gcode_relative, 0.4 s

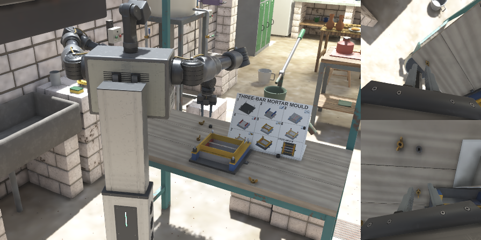R 529 -306 992, 0 0 -100, -8 -100 0, 36. L 399 201 1073, 0 0 -100, 31 -95 0, 20. Base. Camera -1507 -418 1933, 89 12 -43, 13 -99 1

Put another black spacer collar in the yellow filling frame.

T1 G91 G1 X-1.5 Y-2.0 Z0.0
T2 G91 G1 X0.2 Y-0.8 Z0.4
M100 (base) 2.1 0.0 2.3
